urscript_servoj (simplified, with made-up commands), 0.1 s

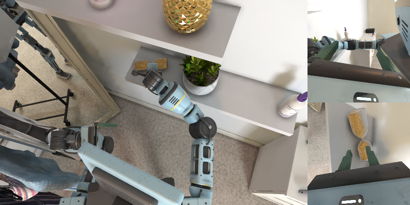R joints 109 16 -61 69 -129 86 -41, 701 -104 94, 67 7 -74, 74 -9 67, 40. L joints 86 -12 7 125 89 -105 172, 303 40 281, -9 -99 -7, -93 11 -35, 110. Torso joints 470. Camera 121 -186 1075, 38 8 -92, -6 -99 -11
right: servoj([1.9066, 0.2719, -1.0681, 1.2117, -2.2527, 1.4951, -0.7141])
right: rq_move(162)
left: servoj([1.5018, -0.2180, 0.1139, 2.1876, 1.5598, -1.8380, 3.0096])
left: rq_move(0)
set_torso([0.470])

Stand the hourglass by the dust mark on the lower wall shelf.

right: servoj([1.9262, 0.2228, -1.0966, 1.1166, -2.2735, 1.4682, -0.7587])
left: servoj([1.5020, -0.2187, 0.1128, 2.1880, 1.5589, -1.8376, 3.0100])
